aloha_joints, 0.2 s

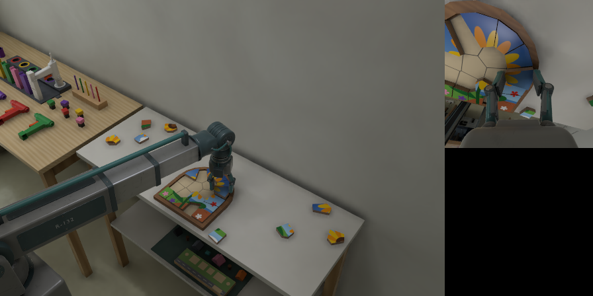R joints 13 87 119 119 0 -87 140, 730 -152 44, 0 0 -100, 45 -89 0, 53. Torso joints 603. Base. Camera -45 -809 1116, 57 48 -66, 63 -78 -2
[0.221, 1.511, 0.119, 0.119, 0.003, -1.514, 2.452, 0.56, 0.603, 0.000, 0.000, 0.000]

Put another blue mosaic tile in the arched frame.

[0.222, 1.500, 0.119, 0.119, 0.004, -1.503, 2.451, 0.51, 0.603, 0.000, 0.000, 0.000]
